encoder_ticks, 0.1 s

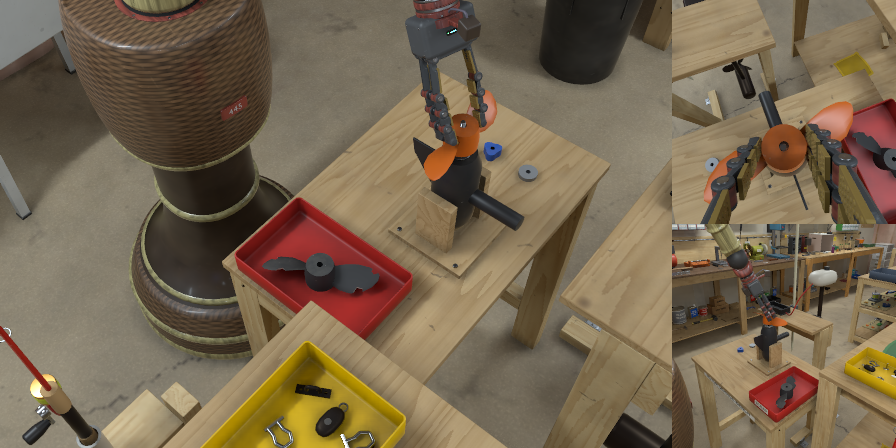R joints -20 13 26 105 -49 18 -104, 632 148 276, 45 -9 -89, -21 -98 -1, 50. Torso joints 281. Camera 1144 -529 1162, -46 37 -81, 67 74 -4
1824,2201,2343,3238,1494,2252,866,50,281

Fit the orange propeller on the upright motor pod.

1825,2203,2368,3225,1459,2244,904,41,281
